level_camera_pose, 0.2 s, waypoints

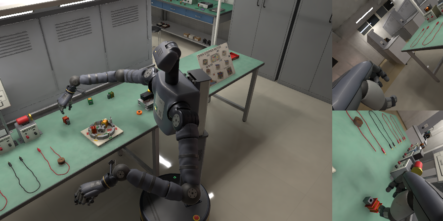R -672 1093 1487, -17 97 17, -57 4 -82, 22, tips 15 21 124, 15 73 125, 6 43 74, -10 40 66, -21 39 60. L -355 1024 714, -39 88 -26, 86 45 25, 23, tips 15 -20 124, 15 -73 125, 6 -43 74, -10 -40 66, -22 -39 59. Base. Camera 1997, 0 59 81, 100 -1 0
R332773622483597517443504418022t500500500i500500500m500500500r500500500l500500500 L411756428461588474586545525023t500500500i500500500m500500500r500500500l500500500 B500500500

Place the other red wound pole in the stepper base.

R326777623496597524436515425022t499499500 L411756428461588474586545525024t499501500l501500499
